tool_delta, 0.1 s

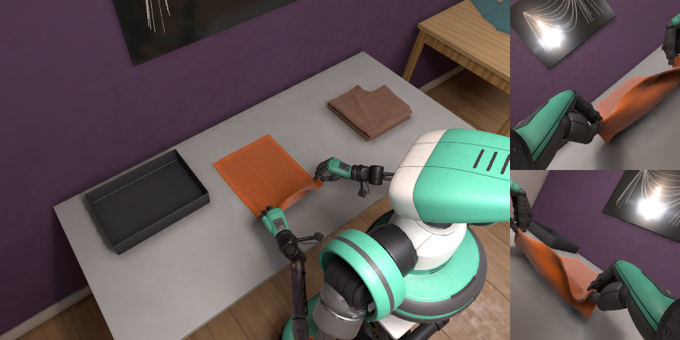R 241 1215 869, -62 77 13, -70 -62 36, 0, tips 16 40 125, 22 52 126, 3 46 125, -13 47 121, -27 49 109. L 56 1191 686, -24 79 56, 30 61 -73, 0, tips 16 -38 124, 22 -51 126, 5 -51 126, -13 -47 122, -28 -49 110. Base. Camera 1279, 0 80 60, 100 0 0

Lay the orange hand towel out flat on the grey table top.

R507484501502501498500t506543473i497473486m502489493r500500500l500500500 L505523500498501501500t505459476i495527485m499514491r500500500 B500500500
